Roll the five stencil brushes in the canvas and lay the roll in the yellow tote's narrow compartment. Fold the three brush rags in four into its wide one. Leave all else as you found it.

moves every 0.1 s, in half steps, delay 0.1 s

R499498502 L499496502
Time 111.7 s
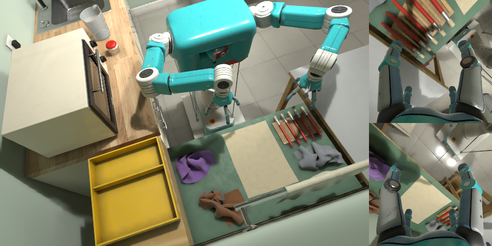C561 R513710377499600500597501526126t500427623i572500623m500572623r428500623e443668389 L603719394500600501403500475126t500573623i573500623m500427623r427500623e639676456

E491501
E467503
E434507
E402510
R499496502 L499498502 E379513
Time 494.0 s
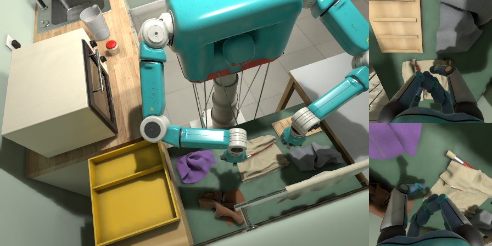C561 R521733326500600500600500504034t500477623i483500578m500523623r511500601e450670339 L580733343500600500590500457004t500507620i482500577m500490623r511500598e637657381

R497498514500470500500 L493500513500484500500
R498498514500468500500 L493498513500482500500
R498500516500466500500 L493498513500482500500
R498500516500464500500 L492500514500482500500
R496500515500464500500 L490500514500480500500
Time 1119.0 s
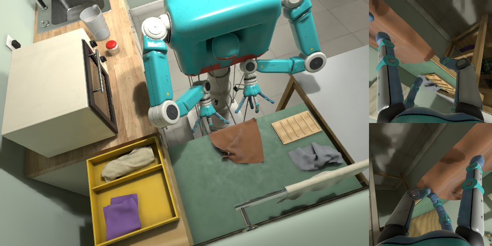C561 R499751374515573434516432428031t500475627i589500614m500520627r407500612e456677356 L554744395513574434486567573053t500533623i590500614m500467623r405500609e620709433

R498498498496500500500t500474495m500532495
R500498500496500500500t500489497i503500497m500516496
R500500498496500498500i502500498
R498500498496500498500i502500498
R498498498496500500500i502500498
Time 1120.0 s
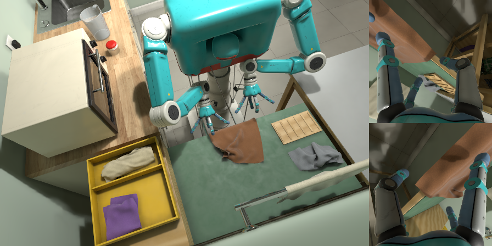C561 R499752373516568428515426434108t500440623i593500611m500560623r403500608e457679358 L554744395513574434486567573053t500533623i590500614m500467623r405500609e620709433

R498500500496500500500e482516506
R498500500496500500500i502500498e486514506
R498498498496500498500e492508504
R498498498496500498500
R498500498496500500500i502500498
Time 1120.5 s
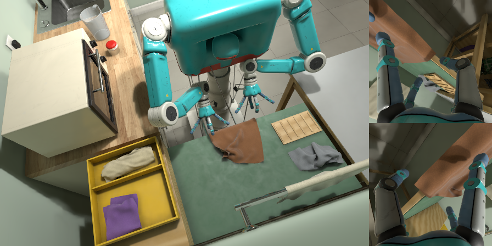C561 R498752372517565426514424436108t500440623i592500612m500560623r403500608e454682359 L554744395513574434486567573053t500533623i590500614m500467623r405500609e620709433

R500500500496500500500
R500498500i502500498
R498498500496500498500i502500498
R498500498
R500500500496500500500e490512506
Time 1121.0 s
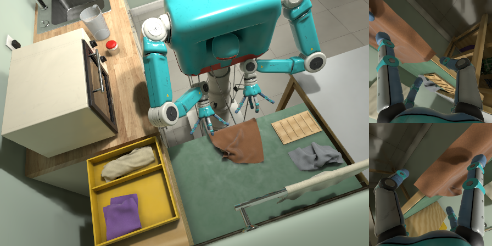C561 R498752372518562424513422439108t500440623i590500614m500560623r403500608e454683360 L554744395513574434486567573053t500533623i590500614m500467623r405500609e620709433

R500498498496500500500i504500497e482514508
R498498498496500498500e484512508
R498500500496500498500e492508506
R500500500496500500500i503500497e498508504
R500498500496500500500i503500497e496508504
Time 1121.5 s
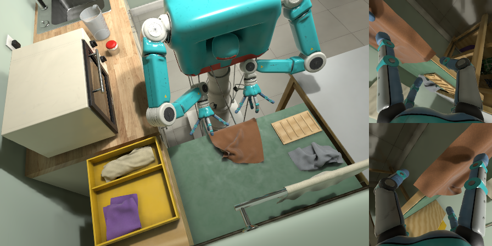C561 R498753371518560422513420442108t500440623i593500611m500560623r403500608e451686361 L554744395513574434486567573053t500533623i590500614m500467623r405500609e620709433

R500498500496500498500i503500497e490510506
R498500498496500498500i502500498e486510508
R498500498496500500500e486512508
R500498498496500500500e486512508
R498498500496500500500i502500498e486512508
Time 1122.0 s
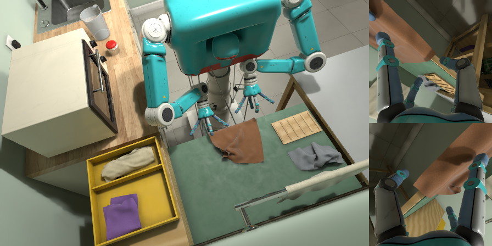C561 R498753370518557420512418445108t500440623i592500612m500560623r403500608e448689363 L554744395513574434486567573053t500533623i590500614m500467623r405500609e620709433

R498500500496500498500i502500498e488510508
R500500498496500498500i502500498e488510508
R500498498496500500500e486510510
R498498498496498500500e486510508
R500500492e486506506
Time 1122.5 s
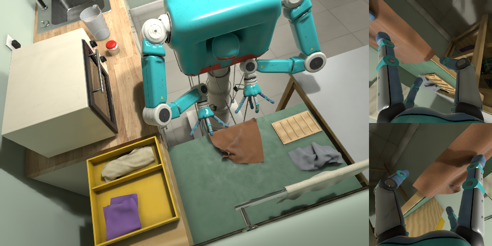C561 R498753370519554418512416448108t500440623i590500614m500560623r403500608e444692366 L554744395513574434486567573053t500533623i590500614m500467623r405500609e620709433

R504498486e486502502
R504496484
R504498484i504500496
R504498482
R504498482
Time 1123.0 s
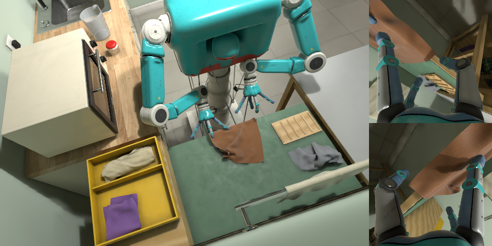C561 R499753366519553418512415448108t500440623i590500614m500560623r403500608e442691365 L554744395513574434486567573053t500533623i590500614m500467623r405500609e620709433

R504498482
R504498484
Ri505500496
R502496498i505500495
hold
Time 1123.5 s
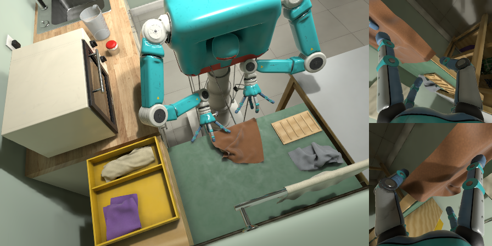C561 R500753362519553418512415448108t500440623i593500612m500560623r403500608e442690364 L554744395513574434486567573053t500533623i590500614m500467623r405500609e620709433

Ri504500496
hold
Ri503500497
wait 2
Ri505500495
hold
Rt500505500i504500496m500495500
R498496504
R498494506m500495500
R498492506t500502500m500495500
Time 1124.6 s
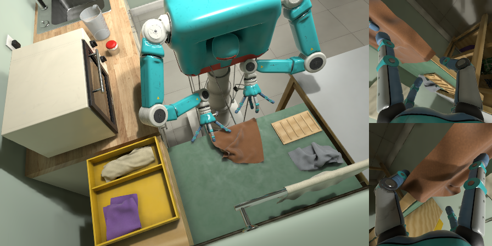C561 R499753362519553418512415448100t500444623i593500612m500557623r403500608e442690364 L554744395513574434486567573053t500533623i590500614m500467623r405500609e620709433

R498492506t500502500m500495500
R498492508m500495500
R498492508t500503500m500495500
R500490508t500503500m500495500e506496498
R500490508502500500500t500504500m500495500
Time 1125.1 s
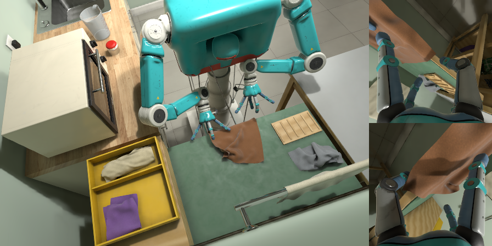C561 R499751364519553418512415448091t500447623i593500612m500550623r403500608e442690364 L554744395513574434486567573053t500533623i590500614m500467623r405500609e620709433

R500492508504500500500m500495500
R498492508t500503500m500495500
R498492508504500502500t500503500m500495500
R498492508t500503500m500495500
R498490506502500500500t500503500m500495500
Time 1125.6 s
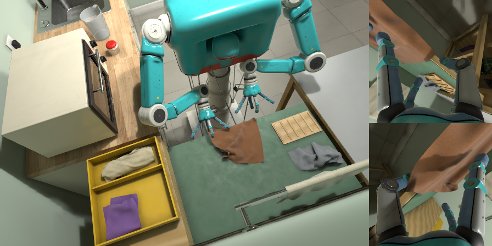C561 R499750366519556419513417445079t500451623i593500612m500544623r403500608e441689364 L554744395513574434486567573053t500533623i590500614m500467623r405500609e620709433

R498490506504500500500t500504500m500495500
R498492506t500505500m500495500
R498494506504500502500t500505500m500495500
R498494506t500505500m500495500
R500494506502500500500t500505500m500495500
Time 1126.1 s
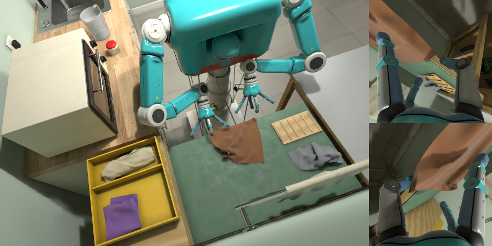C561 R498748368518559421513419443066t500457623i593500612m500537623r403500608e441688363 L554744395513574434486567573053t500533623i590500614m500467623r405500609e620709433

R500494506504500500500t500505500m500495500
R498496506t500505500m500495500
R498496506502500500500t500505500m500495500
R498498508504502500500t500505500m500495500
R500498506504502502500t500505500m500495500
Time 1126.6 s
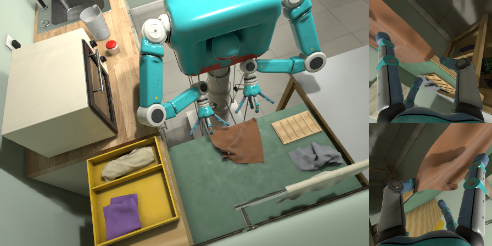C561 R498747369518561423513421440052t500465623i593500612m500530623r403500608e440688363 L554744395513574434486567573053t500533623i590500614m500467623r405500609e620709433

R500500504504500502500t500505500m500495500
R500500504t500505500m500495500
R498502506502500500500t500505500m500495500
R498502506504500500500t500505500m500495500
R498502506t500505500m500495500e504496496
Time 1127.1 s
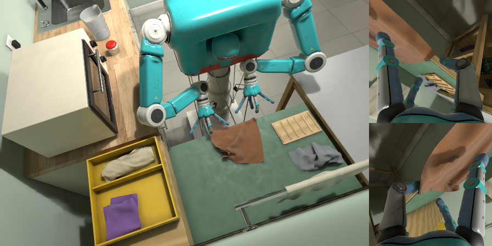C561 R498748370517564425514423438038t500472623i593500612m500524623r403500608e439689364 L554744395513574434486567573053t500533623i590500614m500467623r405500609e620709433

R498502504504500502500t500505500m500495500e504498496
R500502504t500505500m500495500
R500500504502500500500t500505500m500495500
R500500506504500500500t500505500m500495500
R498502506t500505500m500495500
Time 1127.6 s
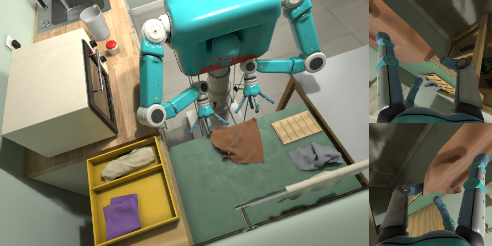C561 R498749371517566427515425435024t500479623i593500612m500517623r403500608e440689363 L554744395513574434486567573053t500533623i590500614m500467623r405500609e620709433

R498502504504500500500t500505500m500495500
R498502504t500505500m500494500
R500502506502500502500t500505500m500494500
R500502506504500502500t500505500m500494500
R500502504t500505500m500494500
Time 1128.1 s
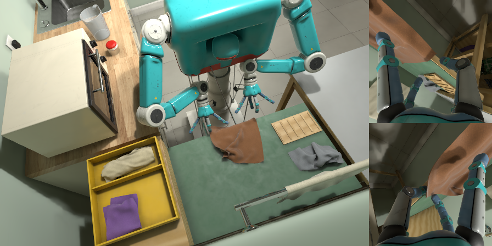C561 R497751373516569429515427433010t500487623i593500612m500510624r403500608e439689364 L554744395513574434486567573053t500533623i590500614m500467623r405500609e620709433

R498502504504500500500t500505500m500494500
R498502504t500505500m500493502
Rt500505500m500492501
Rt500506499
Rt500506499
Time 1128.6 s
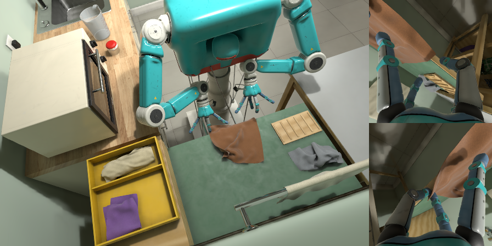C561 R497752373516570431515429431000t500492624i593500612m500504627r403500608e439689364 L554744395513574434486567573053t500533623i590500614m500467623r405500609e620709433

Rt500508499
Rt500508496i503500497m500487494r501500501
Rt500514491i501500499m500475486r504500503
Rt500520485i498500502m500464475r505500504
Rt500521485i496500503m500465475r505500504
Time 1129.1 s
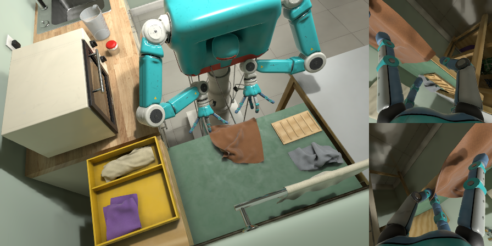C561 R497752373516570431515429431000t500495624i592500612m500503627r405500610e439689364 L554744395513574434486567573053t500533623i590500614m500467623r405500609e620709433

Ri496500503r505500504
Ri496500503r505500504
Ri495500503r505500504
Rr506500504
Ri497500502r506500504 L498500500t500506500m500494501
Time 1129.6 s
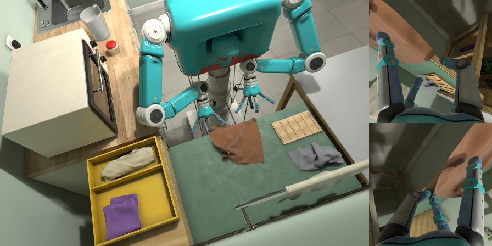C561 R497752373516570431515429431000t500495624i584500618m500503627r413500616e439689364 L554744395513574434486567573053t500533623i590500614m500467623r405500609e620709433

Ri496500502r506500504 L496506498498500500500t500515500m500486501
Ri496500502r505500503 L494510496496500498500
Ri497500502 L492512496496500498500m500490500
Ri497500501r501500501 L492514494496500500500e492500496
Ri497500501r501500501 L492514492496500500500
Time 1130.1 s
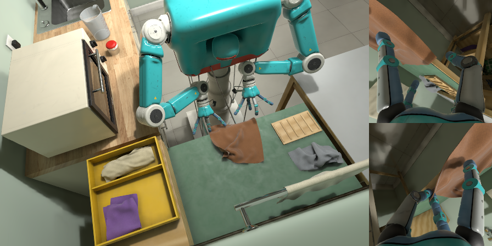C561 R497752373516570431515429431000t500495624i581500620m500503627r419500620e439689364 L552747393513573432486569571081t500547623i590500614m500453624r405500609e618710432

Ri499500501r501500500 L492514490494500500500
R500498502i497500501r498500498 L494514488494500498500
L494514488494500498500
Ri501500499r501500500 L496510486494500500500
Ri499500500r504500502 L498506486494500500500
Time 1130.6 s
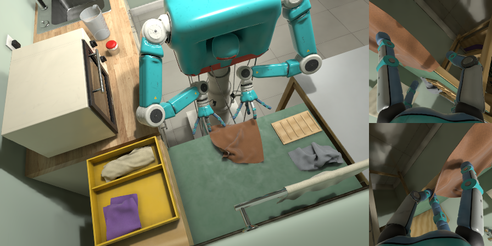C561 R497752373516570431515429431000t500495624i577500621m500503627r419500619e439689364 L551752389514568428487573567082t500548623i590500614m500453623r405500609e616710432

Rr505500503 L500502484
Rr504500502 L500502484
Rr503500501 L502500484
L502498484
L504498484
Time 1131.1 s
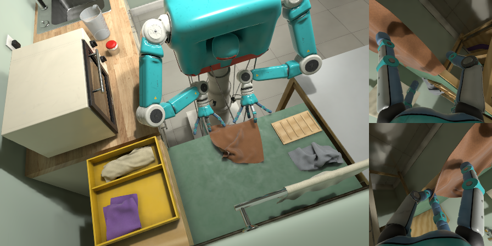C561 R497752374516570431515429431000t500495624i576500622m500503627r424500622e439689364 L551752385514567427487574566082t500548623i590500614m500453623r405500609e615710431

L504498484e502492488
L504498484e502492488
L502498488e502496492
hold
hold
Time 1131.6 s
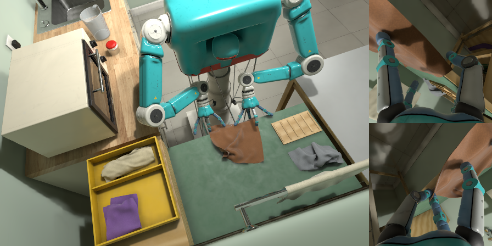C561 R497752374516570431515429431000t500495624i576500622m500503627r424500622e439689364 L552753381514567428487574566082t500548623i590500614m500453623r405500609e616708428

L502498494
L504498490
L504496492
L502496494i505500496
L500496496i504500497
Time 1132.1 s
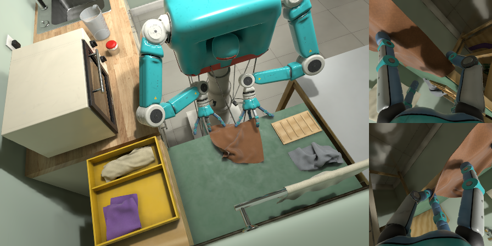C561 R497752373516570431515429431000t500495624i576500622m500503627r424500622e439689364 L552752379514567428487574566082t500548623i591500613m500453623r405500609e616708428

L500494498
L498492502i503500497
L498492504i503500497
L498492506
L498492506i502500498
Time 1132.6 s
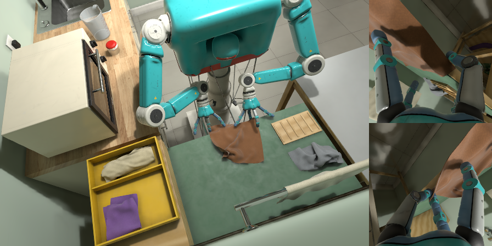C561 R497752373516570431515429431000t500495624i576500622m500503627r424500622e439689364 L552751380514567427487574566082t500548623i593500611m500453623r405500609e616708428

L498492508
L498492508
L498492506i502500498
L498492504
L500492504
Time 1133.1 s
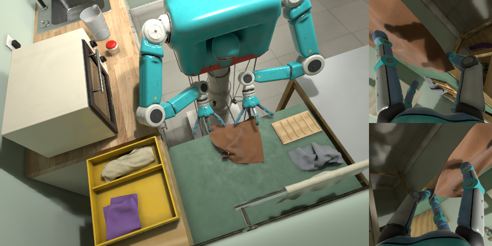C561 R497752373516570431515429431000t500495624i576500622m500503627r424500622e439689364 L552750381514567428487574566082t500548623i592500612m500453623r405500609e616708428

L500492504i502500498
L500490504
L498490502i502500498
L498490502
L500490502
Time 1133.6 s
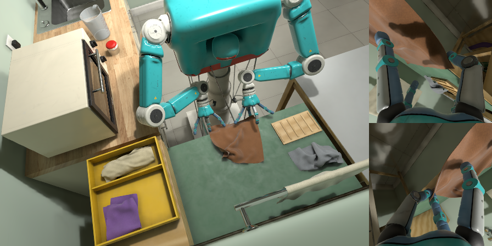C561 R497752373516570431515429431000t500495624i576500622m500503627r424500622e439689364 L552747382514567428487574566082t500548623i590500614m500453623r405500609e616708428

L500490500
L500490500
hold
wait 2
L500498502t500495500i506500495m500505500r499500499
hold
